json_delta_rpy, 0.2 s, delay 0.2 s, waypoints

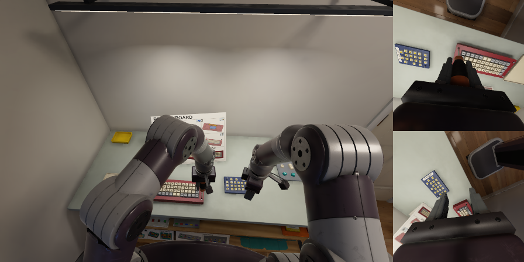R 358 -183 1111, -1 0 -100, -94 33 1, 50. L 405 0 1033, -1 1 -100, -6 100 1, 31. Base. Head 4 45. Camera 23 4 1769, 70 4 -71, 6 -100 0

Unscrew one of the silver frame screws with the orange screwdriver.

{"right": {"position": {"x": -0.1, "y": 0.0, "z": 0.0}, "rotation": {"roll": 0.4, "pitch": -0.1, "yaw": 0.1}}, "left": {"position": {"x": 0.8, "y": 0.4, "z": -1.7}, "rotation": {"roll": -0.2, "pitch": -0.7, "yaw": 54.0}, "grip": 0.00}, "base": {"forward": 0.2, "left": 0.3, "turn_left": 0.0}}
